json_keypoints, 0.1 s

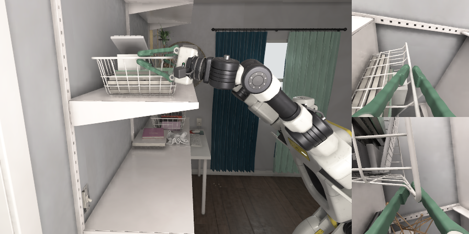R 844 -75 1746, 96 23 17, -17 1 99, 6. L 873 445 1745, 94 -30 15, -16 0 99, 6. Camera 741 1165 1745, 4 -97 -25, -100 -4 0
{"right": {"points": [729.2, -103.2, 1725.8, 846.4, -75.2, 1733.0, 842.0, -75.0, 1758.3]}, "left": {"points": [760.1, 481.9, 1726.3, 870.8, 445.4, 1757.5, 875.0, 445.5, 1732.2]}}

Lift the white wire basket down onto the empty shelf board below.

{"right": {"points": [713.4, -103.2, 1749.0, 829.8, -75.3, 1761.5, 826.0, -75.4, 1781.1]}, "left": {"points": [744.0, 481.3, 1750.4, 854.5, 445.2, 1781.8, 858.3, 445.2, 1762.0]}}
